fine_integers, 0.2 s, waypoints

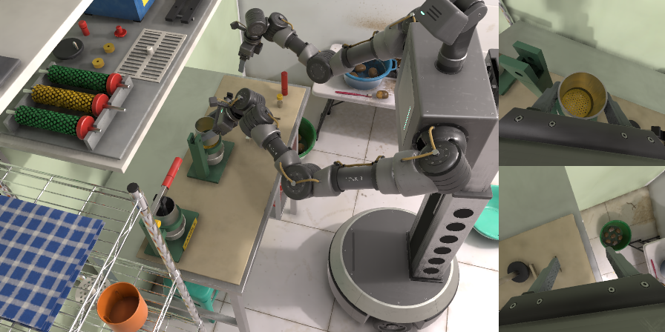R 661 -456 104, 25 -8 -96, -29 -96 0, 86. L 740 -40 176, 77 0 -64, -1 -100 -2, 74. Base. Camera 379 970 1371, 13 -58 -80, -99 -12 -7
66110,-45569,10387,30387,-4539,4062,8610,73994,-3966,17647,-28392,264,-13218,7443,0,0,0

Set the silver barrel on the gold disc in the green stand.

66072,-45550,10430,30386,-4537,4066,8610,74331,-3809,17317,-28446,113,-13326,6671,-2,0,3
